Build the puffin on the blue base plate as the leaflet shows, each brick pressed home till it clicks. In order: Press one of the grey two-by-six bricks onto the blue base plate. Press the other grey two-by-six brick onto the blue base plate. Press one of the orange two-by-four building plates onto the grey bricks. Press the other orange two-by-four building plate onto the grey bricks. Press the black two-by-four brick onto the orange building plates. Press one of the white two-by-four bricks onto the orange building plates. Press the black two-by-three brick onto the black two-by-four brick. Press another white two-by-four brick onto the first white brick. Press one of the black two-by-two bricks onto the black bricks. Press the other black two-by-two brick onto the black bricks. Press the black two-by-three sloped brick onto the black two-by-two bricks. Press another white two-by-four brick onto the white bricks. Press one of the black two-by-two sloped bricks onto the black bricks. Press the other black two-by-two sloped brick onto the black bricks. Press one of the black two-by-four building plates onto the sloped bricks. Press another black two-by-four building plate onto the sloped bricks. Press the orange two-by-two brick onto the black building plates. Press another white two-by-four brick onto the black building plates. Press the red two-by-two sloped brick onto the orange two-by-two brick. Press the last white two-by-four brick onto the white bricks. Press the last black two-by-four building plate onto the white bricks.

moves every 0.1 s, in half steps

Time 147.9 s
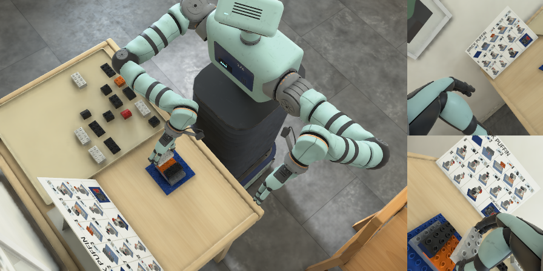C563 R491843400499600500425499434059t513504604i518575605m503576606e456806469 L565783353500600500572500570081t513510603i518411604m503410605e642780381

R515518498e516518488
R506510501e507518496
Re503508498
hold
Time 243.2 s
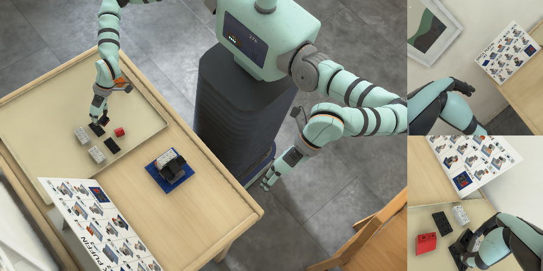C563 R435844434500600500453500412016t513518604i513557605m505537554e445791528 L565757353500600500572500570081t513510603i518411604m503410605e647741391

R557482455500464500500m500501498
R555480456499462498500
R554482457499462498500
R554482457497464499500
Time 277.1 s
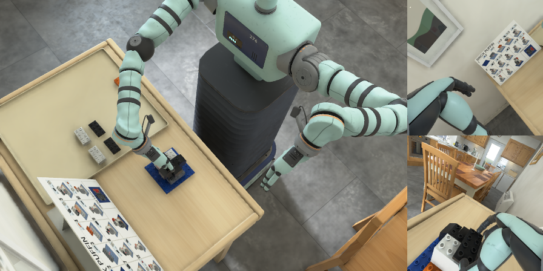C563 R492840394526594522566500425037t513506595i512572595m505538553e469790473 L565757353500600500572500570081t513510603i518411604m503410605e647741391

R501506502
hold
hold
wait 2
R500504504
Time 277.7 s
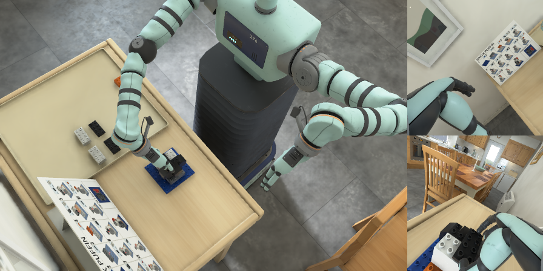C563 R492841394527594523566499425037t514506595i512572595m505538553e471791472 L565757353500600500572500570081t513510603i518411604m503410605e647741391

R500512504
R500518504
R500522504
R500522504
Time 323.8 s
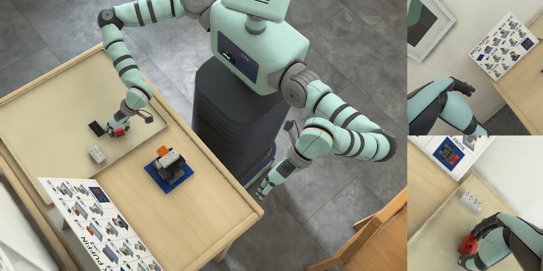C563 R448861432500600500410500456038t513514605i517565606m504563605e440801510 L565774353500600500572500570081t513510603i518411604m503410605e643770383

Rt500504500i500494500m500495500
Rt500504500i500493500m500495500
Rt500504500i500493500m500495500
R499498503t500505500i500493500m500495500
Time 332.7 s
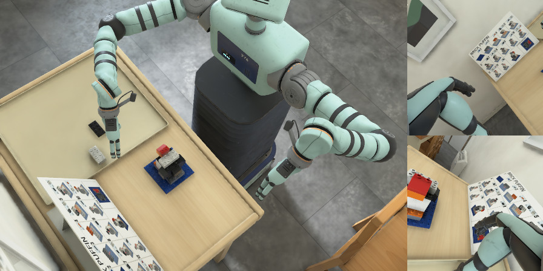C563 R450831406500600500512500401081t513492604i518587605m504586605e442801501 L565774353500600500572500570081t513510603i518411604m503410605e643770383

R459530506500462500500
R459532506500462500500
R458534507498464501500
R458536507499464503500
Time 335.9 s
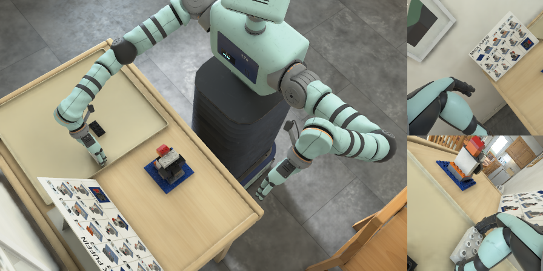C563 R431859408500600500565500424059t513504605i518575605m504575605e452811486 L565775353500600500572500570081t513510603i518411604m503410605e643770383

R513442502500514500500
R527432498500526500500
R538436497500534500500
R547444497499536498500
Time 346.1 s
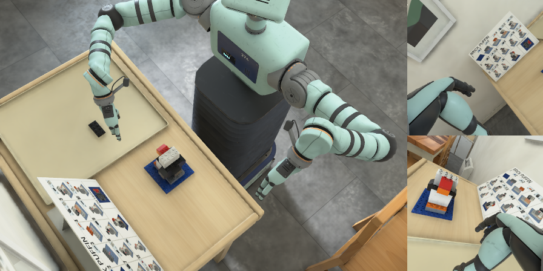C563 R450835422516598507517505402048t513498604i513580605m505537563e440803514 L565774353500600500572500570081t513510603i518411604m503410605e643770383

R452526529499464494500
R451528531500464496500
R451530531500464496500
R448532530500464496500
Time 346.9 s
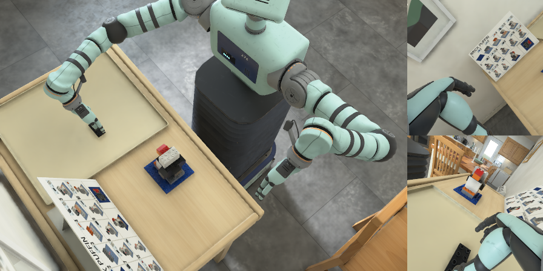C563 R428851435520597515564499423048t513498604i513580605m505537563e444809504 L565774353500600500572500570081t513510603i518411604m503410605e643770383

R493526507
R499512506
hold
hold
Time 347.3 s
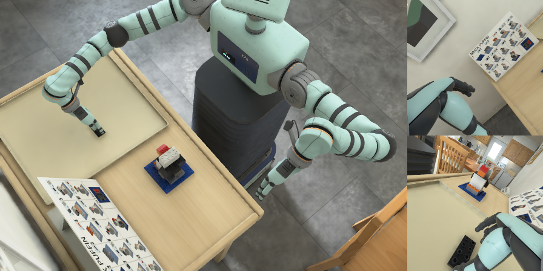C563 R427855436519597516566500425048t513498604i513580605m505537563e444810502 L565774353500600500572500570081t513510603i518411604m503410605e643770383

hold
hold
hold
R500498500
hold
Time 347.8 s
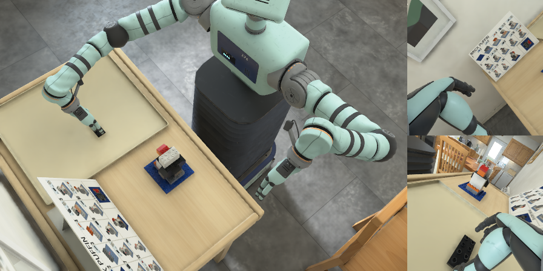C563 R427855435519597516566500425048t513498604i513580605m505537563e444810502 L565774353500600500572500570081t513510603i518411604m503410605e643770383

hold
hold
R503508501
R503520501
R501526502
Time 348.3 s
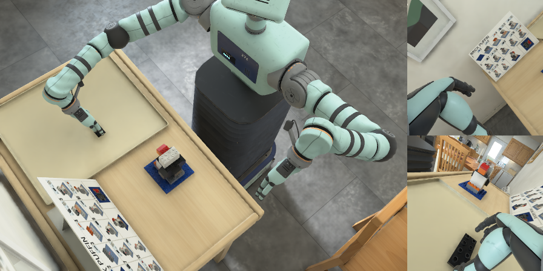C563 R427858435519597517566500425048t513498604i513580605m505537563e445811501 L565774353500600500572500570081t513510603i518411604m503410605e643770383

R502528503
R502524503
R501516502
R502508503
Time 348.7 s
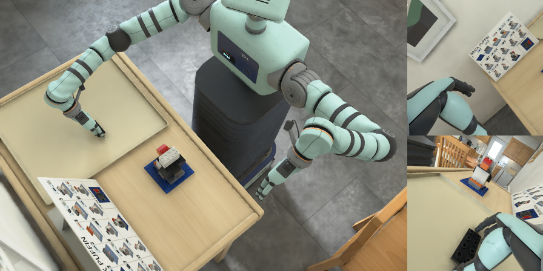C563 R427862435519597516566500425049t514497604i513580605m505537563e446812499 L565774353500600500572500570081t513510603i518411604m503410605e643770383

hold
hold
Rt499502500
Rt499503498i500498496
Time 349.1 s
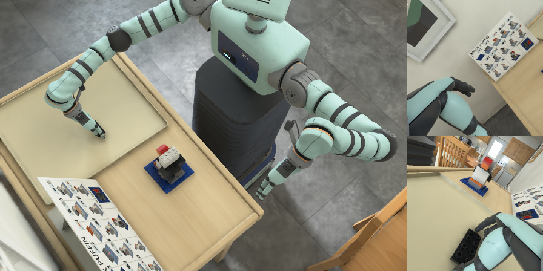C563 R427862435518597517566500425049t513497604i513580604m505537563e446812499 L565775353500600500572500570081t513510603i518411604m503410605e643770383

Rt499506494i500495494
Ri500495494
Rt499507494i500496494
Rt499507493i500496494
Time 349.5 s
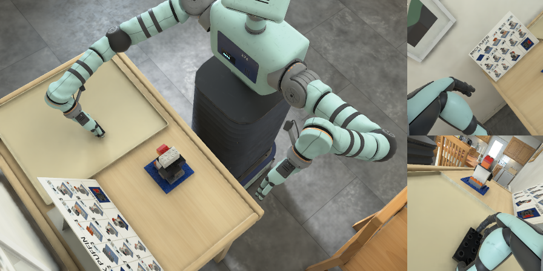C563 R427864435518597517566500425040t513503597i513575597m505537563e446813499 L565775353500600500572500570081t513510603i518411604m503410605e643770383

Rt499505500i500497501m500500499
Rt500504502i500495503m500500498
Rt500504502i500494501m500500497
Rt500506498i500493497
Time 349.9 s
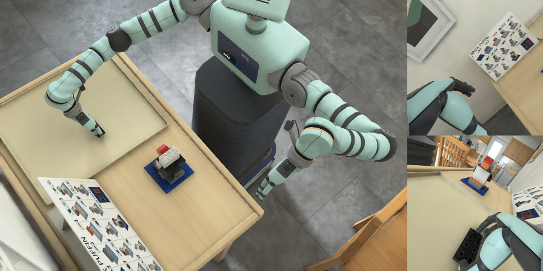C563 R427863435519597516566500425037t513505597i513572597m505537560e446813499 L565774353500600500572500570081t513510603i518411604m503410605e643770383

Rm500500498
Rt500506498
R500498504t500507499i501494499m500500498
R500488504
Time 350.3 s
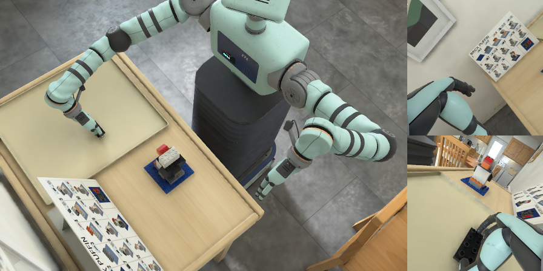C563 R427863435519597517566500425036t513506595i513573595m505537558e446813499 L565774353500600500572500570081t513510603i518411604m503410605e643770383

R503470501500502500500t499507499i501492499m500500498
R510448496500510500500t500508499i501491499
R519432493500518500500
R535434485499526498500t500510499i501489498m500500499
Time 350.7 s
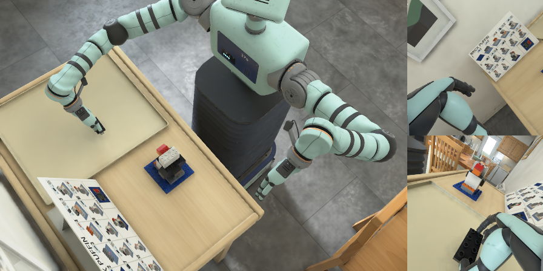C563 R430852433520597515558501419036t513506595i513573595m505537557e444810505 L565774353500600500572500570081t513510603i518411604m503410605e643770383

R547442478498534497500
R552452475498536497500t500512499i501488498m500501498
R552460475498536497500
R551462476499536498500t501513499i501486498m500500498
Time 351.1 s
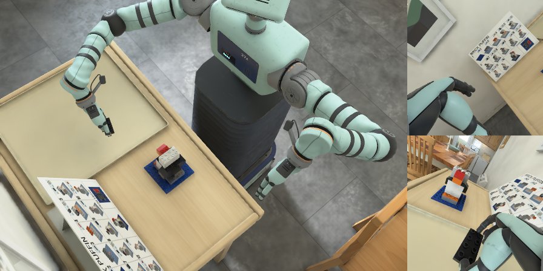C563 R440843428523597509537500407036t513506595i513572595m505538555e442809513 L565774353500600500572500570081t513510603i518411604m503410605e643770383

R551464476499536498500t501514498
R549464477498536497500t501515498i502485497
R547466478498536497500
R546466476499536498500m500501499
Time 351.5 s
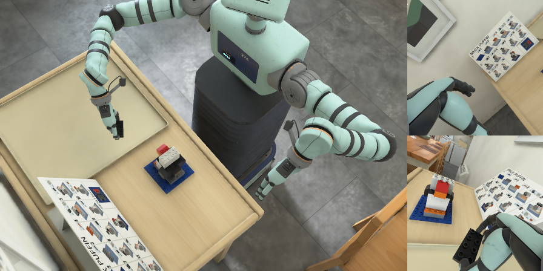C563 R452835421526597501506499400036t513506595i513572595m505537554e440805516 L565774353500600500572500570081t513510603i518411604m503410605e643770383

R547466478499534498500
R547466478499534498500
R547470478498536497500
R549472477499536498500
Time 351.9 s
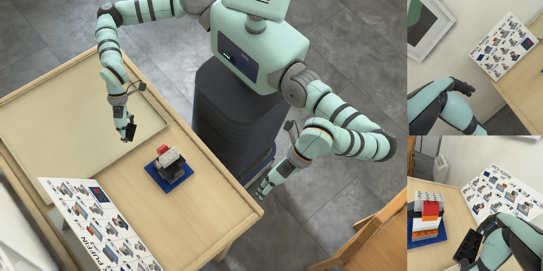C563 R463828415526596493479499402037t513506595i513572595m505538553e440800513 L565774353500600500572500570081t513510603i518411604m503410605e643770383

R551474476501536497500
R552478475501536497500
R554482474499536498500
R558484471499536498500
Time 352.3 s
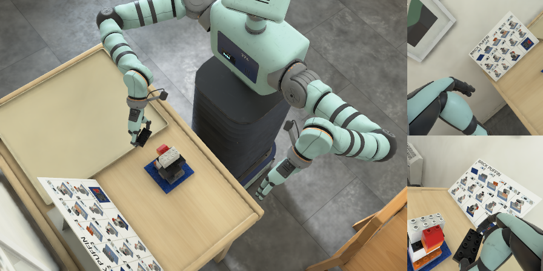C563 R474824408525596486453499412037t513506595i513572595m505538553e441795504 L565775353500600500572500570081t513510603i518411604m503410605e643770383

R561488469499536498500
R565490469499536498500
R567494468499536498500
R562504471499532498500
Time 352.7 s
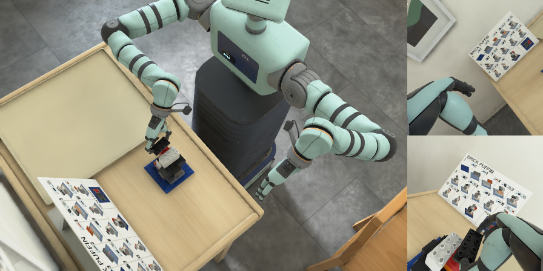C563 R489823401521596480431500427037t513506595i513572595m505538553e447790487 L565775353500600500572500570081t513510603i518411604m503410605e643770383

R552512475500524500500
R533516484500514500500
R514516496
R504510502
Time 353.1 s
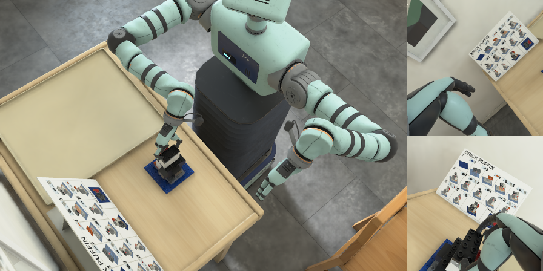C563 R495828397519596478425500434037t513506595i513572595m505538553e453789478 L565775353500600500572500570081t513510603i518411604m503410605e643770383

hold
hold
hold
R499502506488502489500
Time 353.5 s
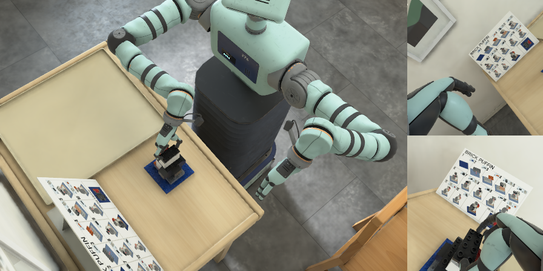C563 R495828397521595477425500434037t513506595i513572595m505538553e453790478 L565775353500600500572500570081t513510603i518411604m503410605e643770383

R495508508478502480500
R494510509484500486500
R497506507t502515498i501485497
R501502502
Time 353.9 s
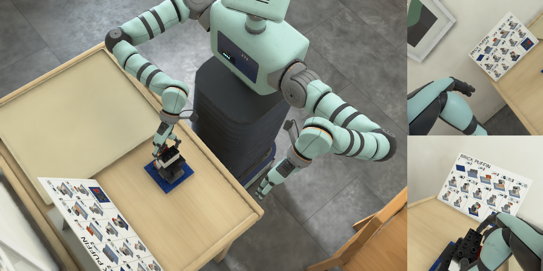C563 R494830398528591468425500434037t513506595i513572595m505538553e450796483 L565774353500600500572500570081t513510603i518411604m503410605e643770383

R503500501
hold
hold
hold
R499506503
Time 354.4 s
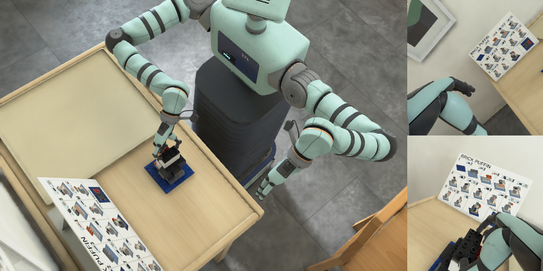C563 R494830398528591468425500434037t514506595i513572595m505538553e450796483 L565774353500600500572500570081t513510603i518411604m503410605e643770383

R499512503
R501518502
R501524502
R501526502t499515499
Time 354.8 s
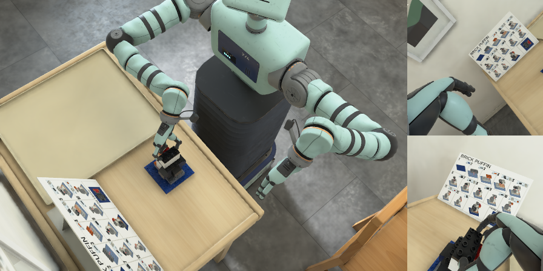C563 R494831398528590467425499434037t516506594i514573594m505538553e450797483 L565774354500600500572500570081t513510603i518411604m503410605e643770383

R500528500
hold
R501524502
R501516502
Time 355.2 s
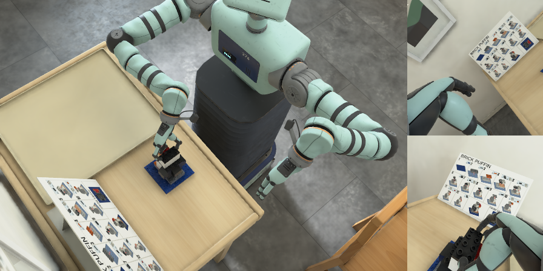C563 R494831398528590467425499434037t516506594i515573594m505538553e450798484 L565775353500600500572500570081t513510603i518411604m503410605e643770383

R500508500
R501502502
R501498502
hold
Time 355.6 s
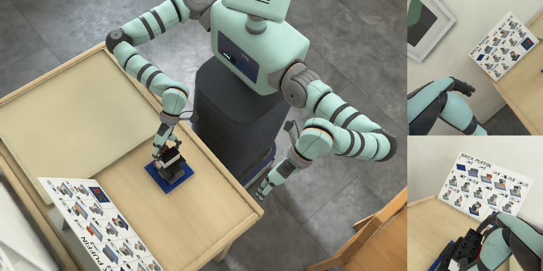C563 R494831397528591468425500434037t514505595i513572595m505538553e450797483 L565775353500600500572500570081t513510603i518411604m503410605e643770383

hold
R502498503t500512499i501489499
Rt500504500i500496500
R499494503t500499500i500500501
R499490503t500498502i500501502
R502482503t499497503i500502503
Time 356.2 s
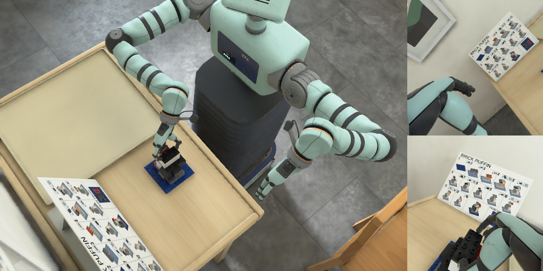C563 R494830397528591468425500434038t514505596i513572596m505538553e450797483 L565774353500600500572500570081t513510603i518411604m503410605e643770383

R502474503t500497504i500505505m500500501
R499468503t500495507i500507508m500499504
R499466503t500497505m500498506
R500472504t499497503i500502503m500499506
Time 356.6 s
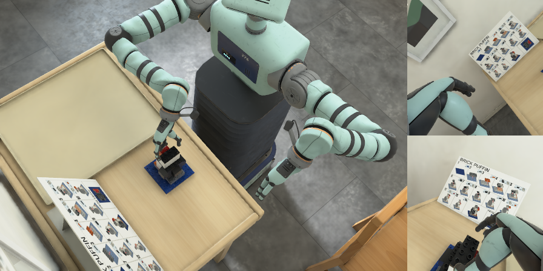C563 R494824397528591468425500434047t514499603i513581604m505537557e450792483 L565774353500600500572500570081t513510603i518411604m503410605e643770383

R500480504m500500505
R499488503
Rm500500502
hold
hold
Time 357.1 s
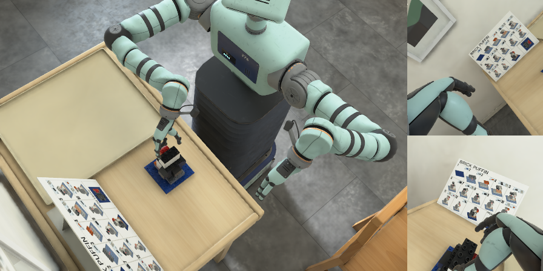C563 R494822398528591468425500434048t513498603i513580605m505536562e450791483 L565774353500600500572500570081t513510603i518411604m503410605e643770383

hold
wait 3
R500482504501498502500t500495501i500506500
R500464507504494507500t500492500i500508499
R498446520510490513500i500507499
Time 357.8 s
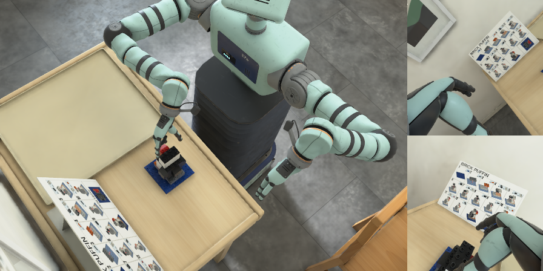C563 R494817399526592472427500432057t513492604i513587604m505536562e450788482 L565775353500600500572500570081t513510603i518411604m503410605e643770383

R495438538514486515500t500496499
R491454562517482520500
R488474580518480522500
R486484588518480522500
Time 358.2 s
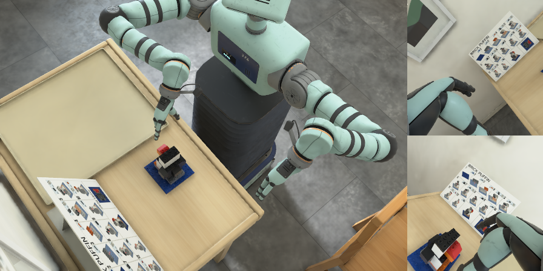C563 R492809413514598486437498422061t513490603i513589604m505536562e447776488 L565775353500600500572500570081t513510603i518411604m503410605e643770383

R485486587520480521500
R489490577519484519500
R491490565514488515500
R494492548511492510500
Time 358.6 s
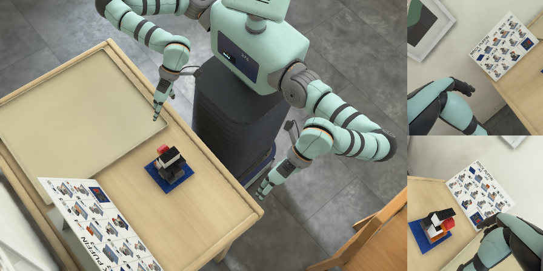C563 R489807429502600497446499416061t513490603i513589604m505536562e444769498 L565774353500600500572500570081t513510603i518411604m503410605e643770383

R495494534506496506500
R497496518504498502500
hold
hold
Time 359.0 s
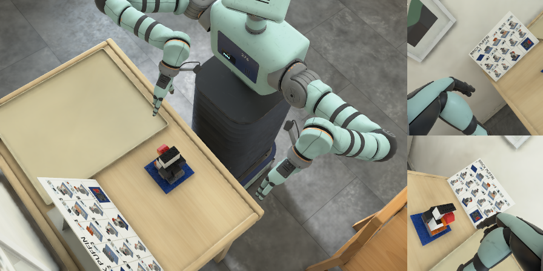C563 R488807432500600500447500415061t513490603i513589604m505536562e444767501 L565775353500600500572500570081t513510603i518411604m503410605e643770383

hold
hold
hold
hold
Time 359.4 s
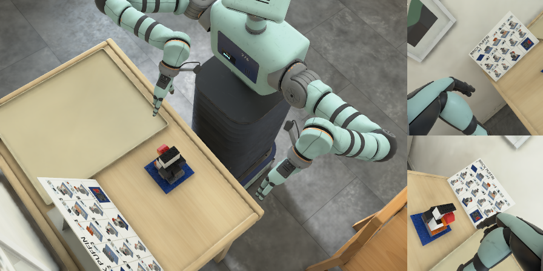C563 R488807432500600500447500415061t513490603i513589604m505536562e444767501 L565775353500600500572500570081t513510603i518411604m503410605e643770383

hold
hold
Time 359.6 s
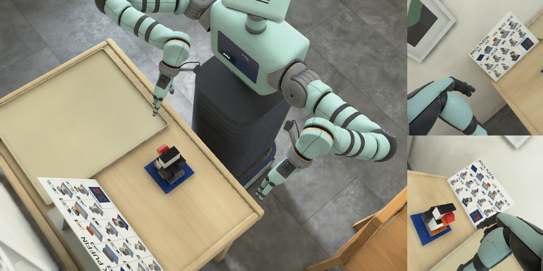C563 R488807432500600500447500415061t513490603i513589604m505536562e444767501 L565775353500600500572500570081t513510603i518411604m503410605e643770383

hold
hold
hold
hold
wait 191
done
